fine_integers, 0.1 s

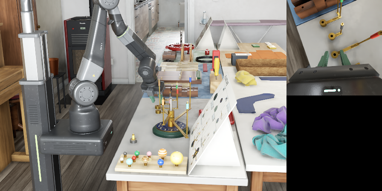R 384 229 823, 18 47 -86, 94 -35 0, 37. Camera 566 -1750 1435, -12 95 -28, 99 12 -2
38375,22888,82259,-22816,-15841,-6161,3715

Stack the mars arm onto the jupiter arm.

38352,22911,80463,-22814,-15843,-6151,3715
